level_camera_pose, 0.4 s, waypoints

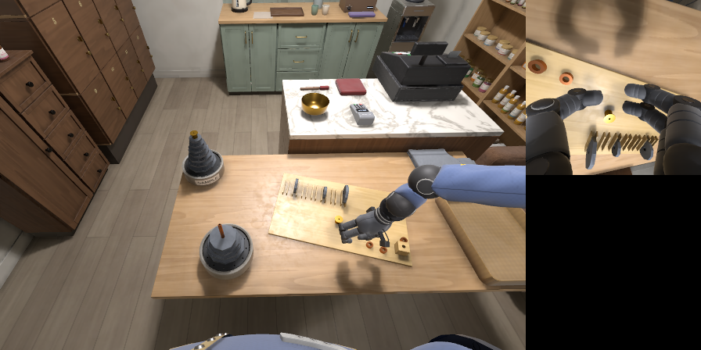R 332 837 393, -22 97 6, -97 -22 -8, 31, tips 0 -27 159, 15 26 160, -15 26 160. Base. Head 0 50. Camera 1727, 0 77 64, 100 1 0
R583709348478597506403478492031t500500500i500500500m500500500 B500500500 E500500

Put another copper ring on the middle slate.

R604717350498600501407499463031i500501500m500501500
